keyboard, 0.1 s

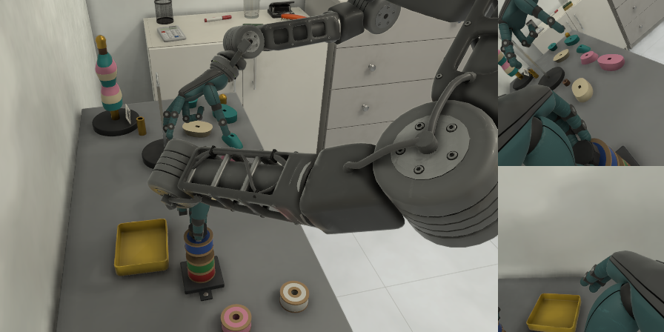R -107 495 816, 4 76 -64, -100 0 -7, 96, tips 15 -12 123, 23 106 124, 6 106 125, -10 40 66. L -91 567 606, -1 100 -1, 10 -1 -99, 25, tips 15 -26 124, 24 -65 125, 6 -67 125, -10 -41 59. Base. Camera 702, 0 58 81, 100 0 0

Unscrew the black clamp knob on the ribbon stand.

L> w1 q7 x15
